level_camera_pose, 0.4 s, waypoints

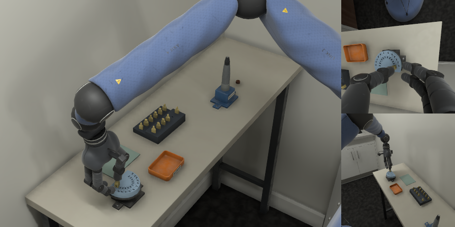R -161 1031 1023, 13 98 15, -64 20 -74, 17, tips 0 -20 176, 15 19 178, -15 19 178. Base. Camera 1126, 0 62 79, 100 0 0
R460758506513598515436520426017t500500500i500500500m500500500 B500500500

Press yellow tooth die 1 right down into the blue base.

R460761506513598515436520426016
